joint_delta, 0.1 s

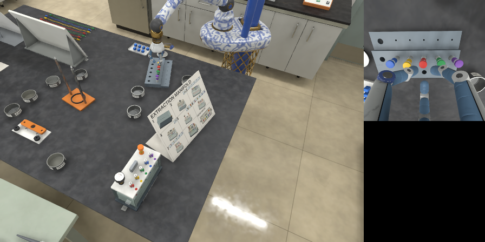R joints -15 59 31 61 -29 67 0, 584 303 928, 0 -1 -100, 71 71 0, 28, tips 0 -22 146, 19 11 147, -19 11 146. Torso joints 575. Base. Camera 714 1601 1924, -15 -61 -78, -98 19 4

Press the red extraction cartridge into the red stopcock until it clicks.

R500501499504499493502499t500500500i500500500m500500500
